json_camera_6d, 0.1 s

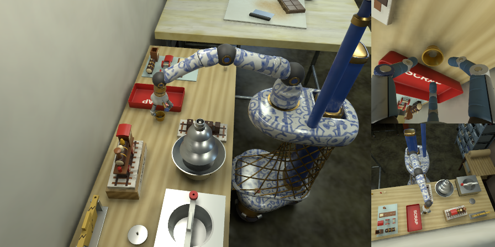R -144 -80 1601, -9 51 86, -99 -10 -4, 71, tips 0 -44 146, 37 21 146, -37 21 146. Base. Camera 1212, -1 -67 -74
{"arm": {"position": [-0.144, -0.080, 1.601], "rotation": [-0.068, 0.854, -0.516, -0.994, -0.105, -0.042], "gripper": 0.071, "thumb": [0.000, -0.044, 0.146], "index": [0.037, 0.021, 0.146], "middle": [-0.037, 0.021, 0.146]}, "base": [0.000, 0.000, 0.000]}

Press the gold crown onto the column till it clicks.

{"arm": {"position": [-0.142, -0.060, 1.625], "rotation": [-0.067, 0.854, -0.516, -0.994, -0.105, -0.043], "gripper": 0.071, "thumb": [0.000, -0.045, 0.147], "index": [0.039, 0.022, 0.147], "middle": [-0.039, 0.022, 0.147]}, "base": [0.000, 0.000, 0.000]}
